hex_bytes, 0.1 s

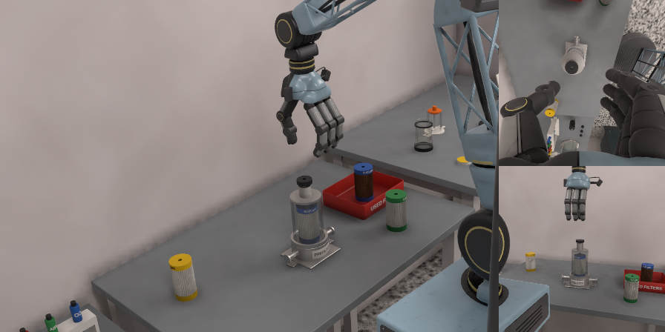R 75 626 1461, 1 100 -1, 73 -1 -69, 80, tips 0 -53 176, 30 50 178, 0 51 178, -30 50 178. Camera 966, -5 42 91, 99 11 0

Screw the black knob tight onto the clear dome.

done
